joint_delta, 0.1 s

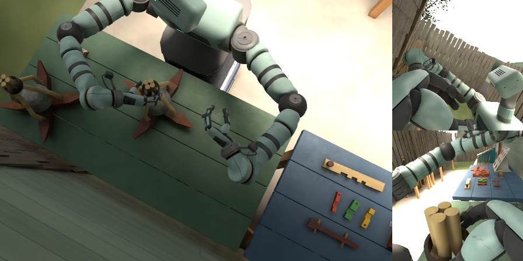R joints 110 51 -67 84 -53 94 145, 443 -2 276, -76 10 -64, 12 99 1, 74, tips 12 -4 105, 18 83 106, 3 82 106. L joints 115 85 -82 76 -33 133 126, 429 261 413, -91 -35 -20, -32 93 -18, 26, tips 13 -20 104, 18 -59 105, 3 -58 105. Torso joints 124. Base. Camera 660 311 1370, -15 -8 -99, -46 89 -1

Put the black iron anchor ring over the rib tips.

R524476490421484563457506t500497500i500503500m500504500 Lt500500500m500499500 B500500500
